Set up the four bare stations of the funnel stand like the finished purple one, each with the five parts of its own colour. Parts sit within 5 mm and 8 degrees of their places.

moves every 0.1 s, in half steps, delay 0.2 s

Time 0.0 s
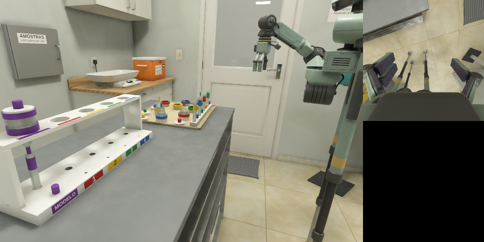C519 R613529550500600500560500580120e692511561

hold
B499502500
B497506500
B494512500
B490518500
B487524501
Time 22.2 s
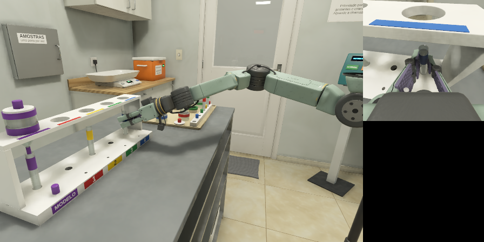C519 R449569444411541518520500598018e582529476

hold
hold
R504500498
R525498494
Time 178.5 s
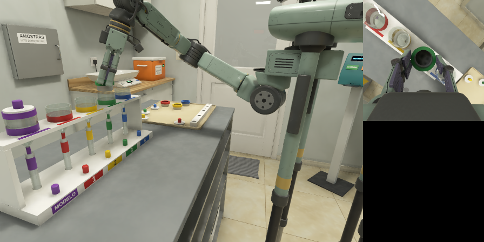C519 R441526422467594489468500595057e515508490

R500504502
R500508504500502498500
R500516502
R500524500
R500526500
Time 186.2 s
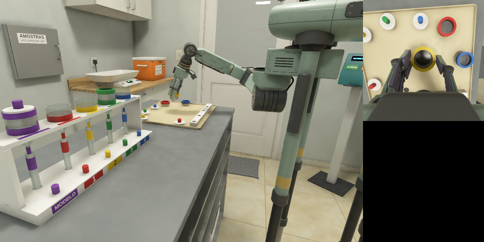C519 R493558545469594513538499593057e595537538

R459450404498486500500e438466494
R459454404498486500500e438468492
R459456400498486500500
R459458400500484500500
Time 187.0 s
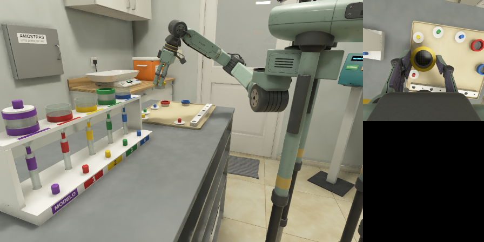C519 R476538504467594507518499598057e570521534

R458466398498484500500
R458468398500484500500
R458470396500484500500
R458472396500484502500
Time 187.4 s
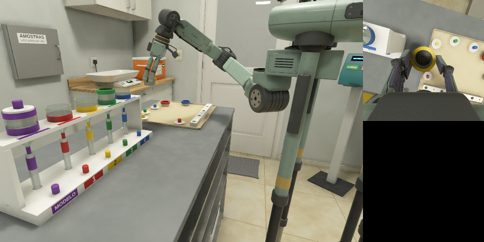C519 R467530483466594503507500600057e555513527

R458472398500486502500
R458474396498484502500
R458476394498484502500
R456480393500486502500
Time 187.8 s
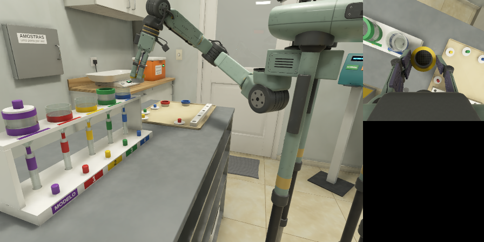C519 R458524462466594499496499600057e540506516

R456480393500486502500
R456484395500486500500
R456488393500486500500e434504415
R456494393500486502500e432518411
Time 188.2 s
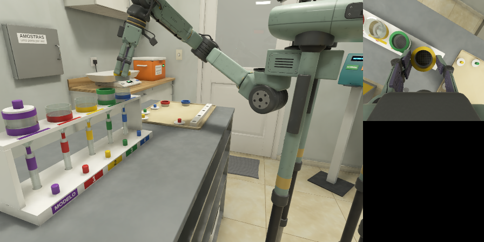C519 R449520439466594495485500599057e526501501

R456500395500486502500e444516410
R457510399500488502500
R463518406500490502500
R471530427500492502500
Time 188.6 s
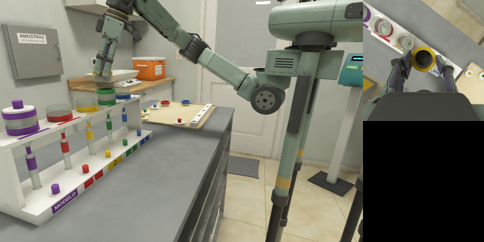C519 R440518417468594492475500597057e513503481

R480538458498494502500
R490534483498496502500
R496518496
hold
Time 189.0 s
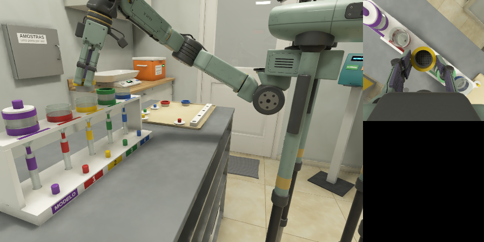C519 R434524401468594490469500595057e507505469

hold
hold
R502502502
R502504504
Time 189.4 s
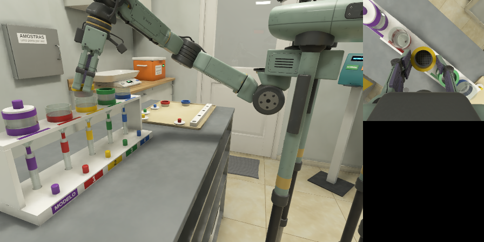C519 R433526400467594489469500595057e507506470

R502504504
R502504504
R502514502
R500522502
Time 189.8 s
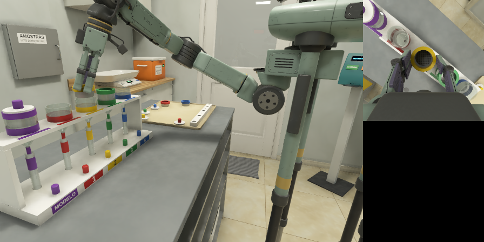C519 R433527401467594489469500595057e507507470

R500526500
R500524500
hold
R500504500
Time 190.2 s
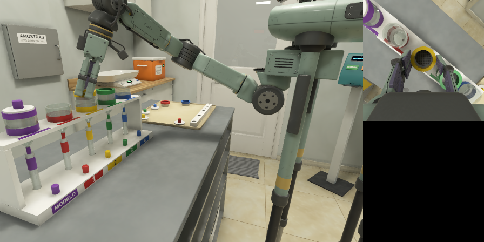C519 R434531401467594489469500595057e506509472

R500500500
hold
R500500500500500500515
R500500500
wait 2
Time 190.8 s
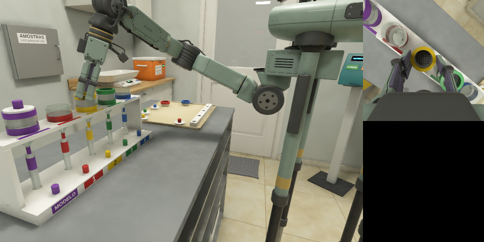C519 R434532401467594489469500595057e506509473

hold
hold
R500496500
R504478502
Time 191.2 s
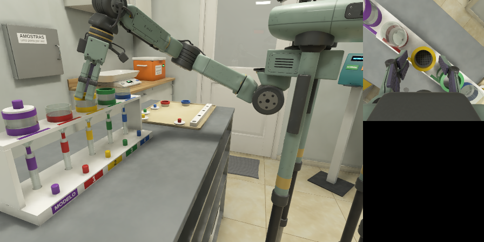C519 R434532401467594489469500595072e506509473

R509458509500502500500
R517450536500506500500
R522458564500510502500
R525472591500512502500
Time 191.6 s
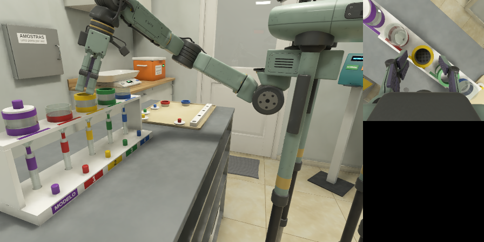C519 R435527403467594489469500595072e507507472

R529484601500512502500
R528494605500514500500
R528502607500514500500
R528506609500514500500e545518581
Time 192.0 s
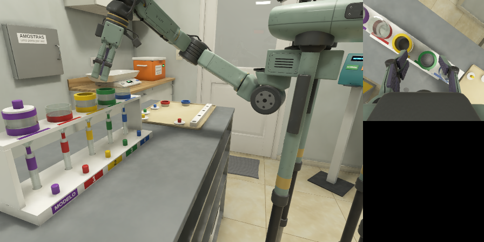C519 R440521422465593492478500598072e514504486

R528510609500514502500
R526512607500514502500
R526516609500516502500
R528518609500516500500
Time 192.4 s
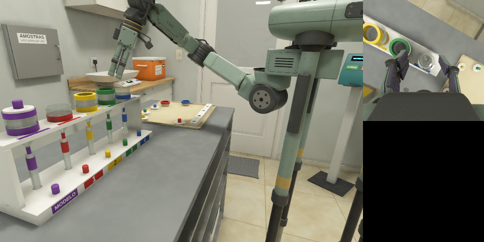C519 R446523444462593495488500599072e524507503

R528520607502516500500
R526520605502516502500
R526520605500516502500
R526522605500516502500
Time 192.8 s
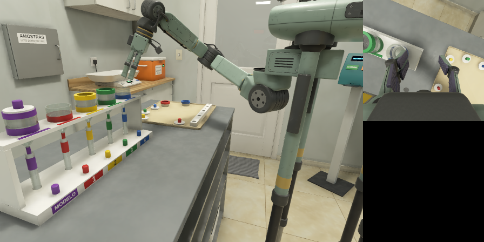C519 R452526467461592500499500600072e536512517

R526526605500516500500e556530540
R526528605502516500500e553532535
R526528607502516502500
R526528605502516502500
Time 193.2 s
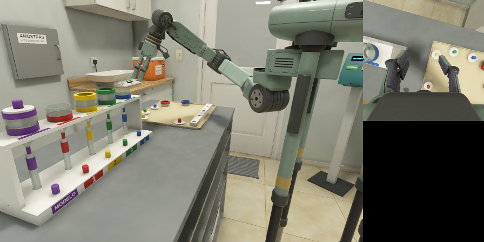C519 R458531489460591504511500599072e549517526

R526530605500518502500
R526532605502516502500
R526534603502516502500
R527532601502516502500
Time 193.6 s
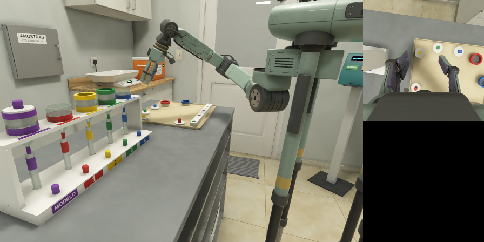C519 R463537511459591509523500597072e562524533

R526534605500516502500
R526538605502516502500e541536512
R525538599502516502500
R525540601502516502500
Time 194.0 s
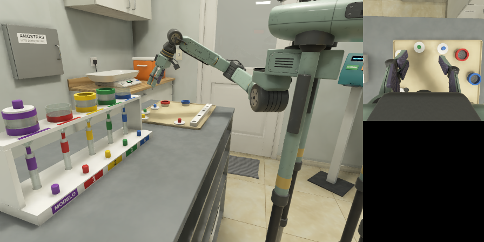C519 R469545533459590514533500594072e573530537

R525542601502514502500
R527548601502514502500
R525550595502514502500
R522554586502512502500
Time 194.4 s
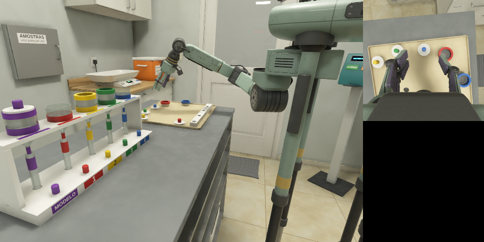C519 R474554554459589519543500590072e580537538

R519560576502512502500
R511552549502508500500
R506538525502506500500
R503520508
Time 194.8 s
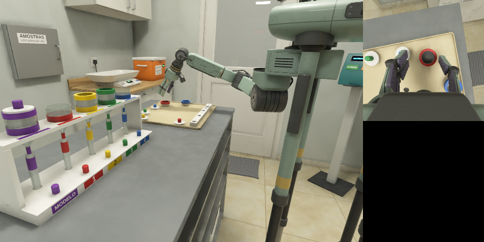C519 R479565571460589523551500586072e585543539

hold
hold
hold
R500520500
R500538502e506530499
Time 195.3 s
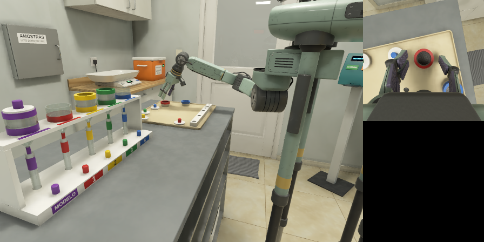C519 R479569573460588525552500585072e586545539

R500546502
R498538500500500502500
R500522500
R500508500
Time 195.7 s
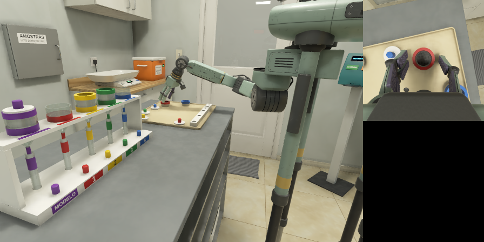C519 R479575574460588525553500585072e587550539

hold
hold
R500500500500500500479
hold
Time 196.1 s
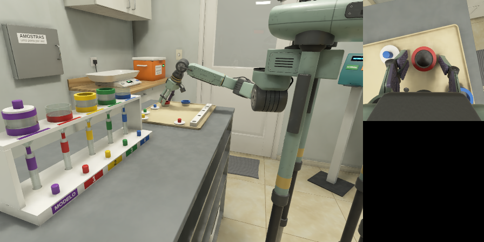C519 R479578574460588525553500585072e588552538

hold
hold
hold
hold
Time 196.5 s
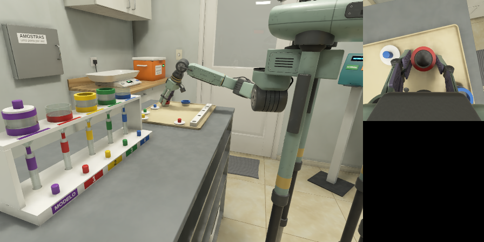C519 R479578574460588525553500585058e588552538

R500500500500500500493
hold
R500486498
R499460492
R492436475500496500500
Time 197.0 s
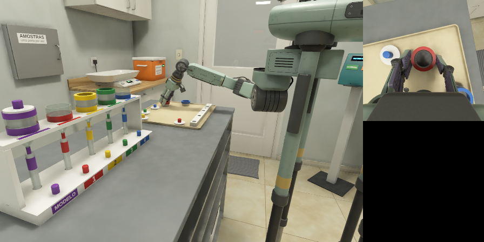C519 R479578574460588525553500585057e588552538

R487426451500494498500
R481426430500492498500
R478430418500492500500e476466500
R476440411500492500500
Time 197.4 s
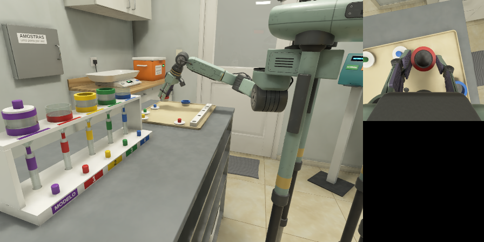C519 R478567568459588524551500586057e586545539

R475446407498492500500
R473448403498490500500
R471452401500490500500
R471454399500490500500
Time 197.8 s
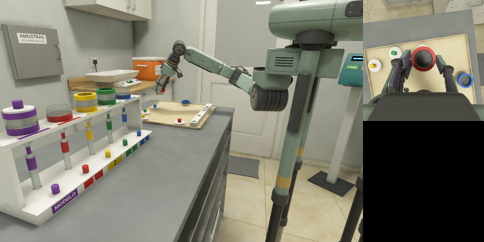C519 R473553550458588522546500589057e581537538

R471458399500490500500e455474490
R472458397498490500500
R472460397498490500500
R473464399500490500500
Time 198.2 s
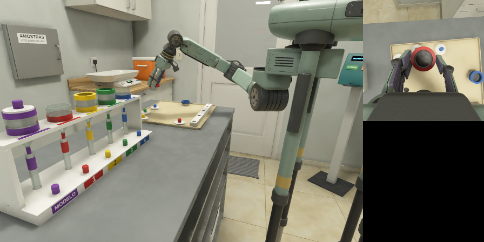C519 R467544529457588519539500592057e572530537

R473466399500490500500
R472466397500490500500
R472468397500490500500
R472470395500490502500e439472466
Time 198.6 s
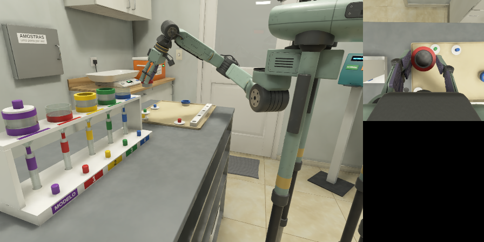C519 R461536508456588516533499594057e561523533

R472472397498490502500e437476464
R472474395498490500500
R470474393500490500500
R470478395500490500500
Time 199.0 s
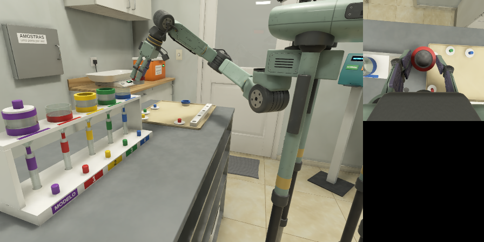C519 R455529486454588513526500597057e549516526

R472478397500490502500
R472478393500490502500
R472480395500490500500
R470480391498488500500e442482432
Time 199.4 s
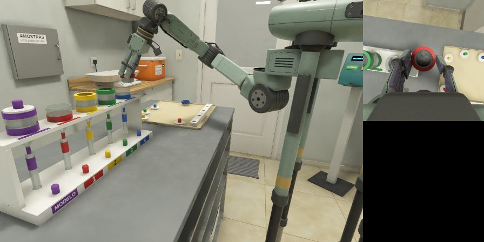C519 R449524463454588509519500598057e536509515

R470484391498490502500e445486428
R470486393500490502500e449486425
R472486393500490502500
R472488393500490502500
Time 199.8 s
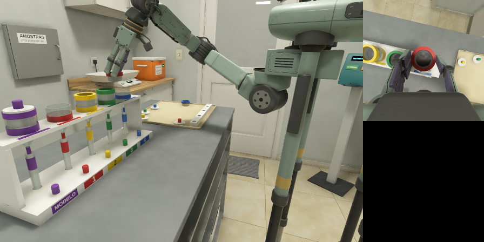C519 R443521441454588506512500599057e524504500

R472490393500490502500
R470492391500490502500e454506409
R470496391500492500500e451520401
R470502393500492500500e461516402
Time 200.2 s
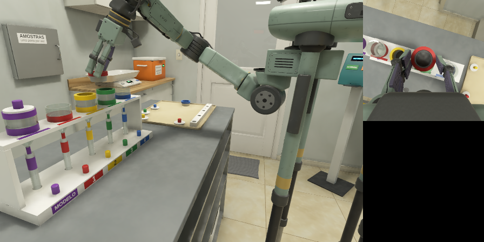C519 R437518418453588503505500600057e514501483

R470506391500492502500
R472512395500492502500
R475520405500492502500
R481530428498494502500
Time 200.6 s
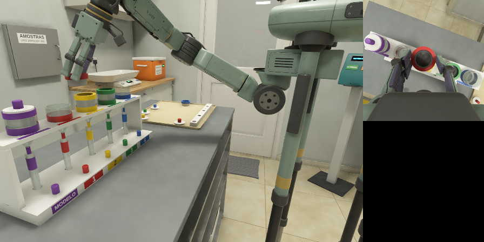C519 R430518395453589500499500600057e506503461

R488536457498496502500
R494532481
R496516496500498500500
hold
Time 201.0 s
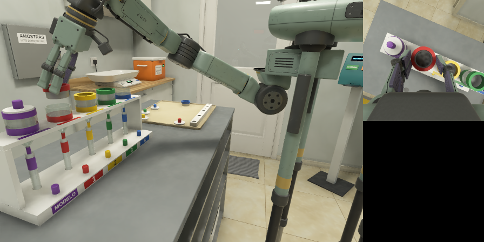C519 R426524380453588498495500600057e504506448

hold
hold
R502504502
R504508502500500502500
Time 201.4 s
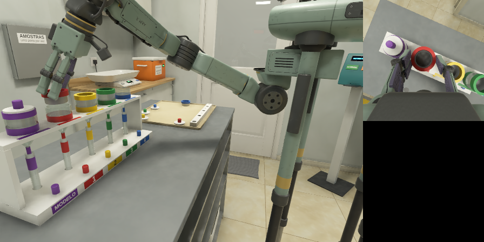C519 R426526379453588497494500600057e503507448

R502516502
R500524500
R500526500
R500522500
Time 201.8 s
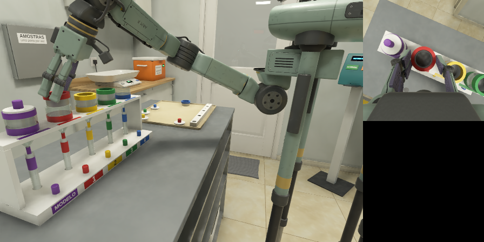C519 R426528379452588497494500600057e503508450

R500512500
hold
hold
R500500500
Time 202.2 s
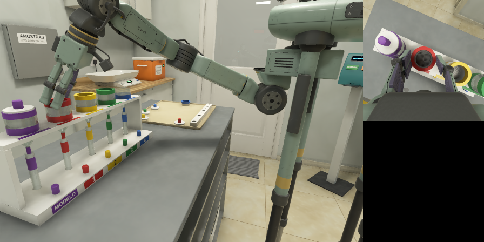C519 R426532379452588497494500600057e502510452

R500500500500500500515
hold
hold
hold
hold
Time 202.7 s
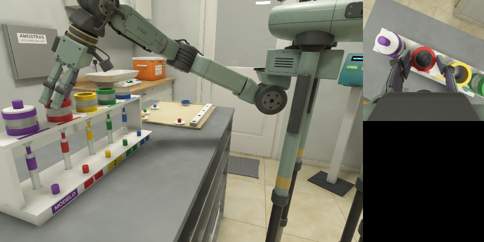C519 R426532379452588497494500600064e502510452

hold
R502496500
R504478502
R509456509500502500500
R523448532500504498500
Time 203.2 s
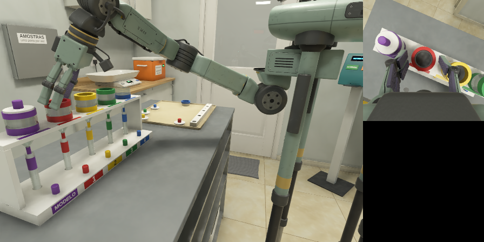C519 R426532379452588497494500600072e502510452

R532454561498506498500
R538466588498510498500e516488580
R543480601500510498500e519494592
R544492603502510498500e523498595
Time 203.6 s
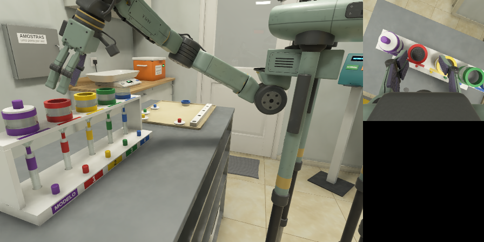C519 R431522386453588498497500600072e505505456

R546498607500512496500
R544502607500512496500
R544506609500512496500
R544510607500512496500
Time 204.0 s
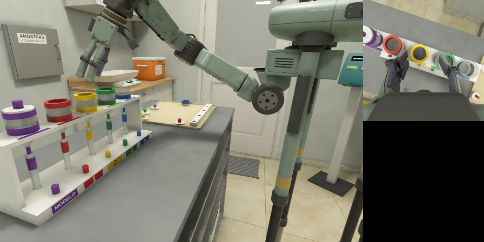C519 R440519407453588501504501600072e510504476

R544512607500512496500e542518584
R544512607500512496500e545522581
R542514604500512496500
R544518609500512496500
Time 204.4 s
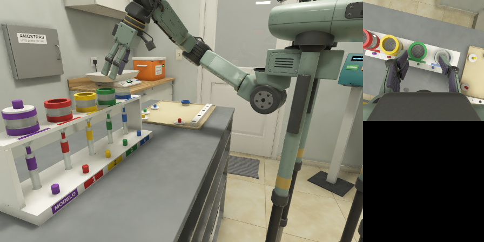C519 R449521429455589505513500599072e519506495

R544520607500512496500
R542518606500512496500e580504570
R542520604500512496500e582502562
R544520605500514496500
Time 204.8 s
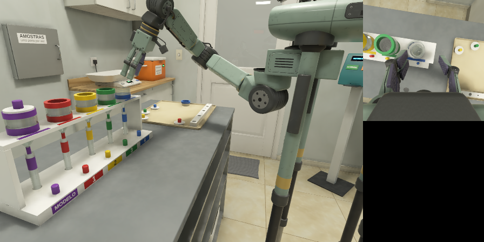C519 R458524451457590509521500598072e531511511

R542522602498514496500e581512552
R540522604498512496500e592502545
R542524604500512496500
R542526604500512496500
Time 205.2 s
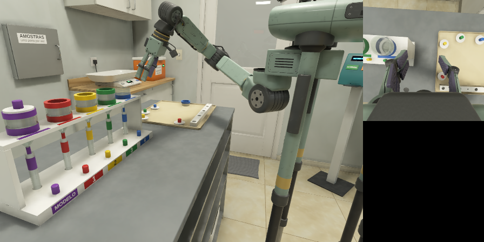C519 R467528473460591512530500595072e548513524

R540526602500512498500e582518530
R542526604498514498500e592506523
R544526605498514498500
R542528602500512496500
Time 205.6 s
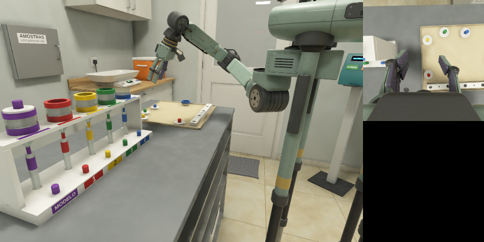C519 R476533494463591515537500593072e566516532

R541530600500512496500
R541530600500512498500
R541528600500512498500
R541530600500512498500
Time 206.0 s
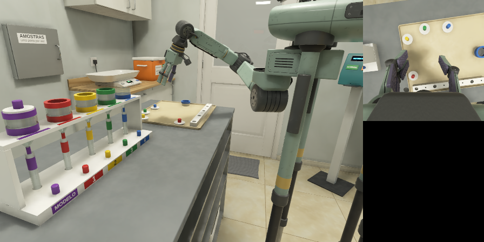C519 R485539516466592517546500589072e582521535

R540534602500512498500
R541534598500512498500
R541536598498512498500
R541536598498510498500
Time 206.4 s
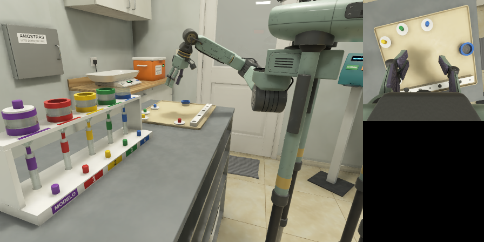C519 R494546537468593520553500585072e594528537

R539538598500510498500
R539542598500512498500
R537548594500512498500e518530500
R536552584500510498500e516532500
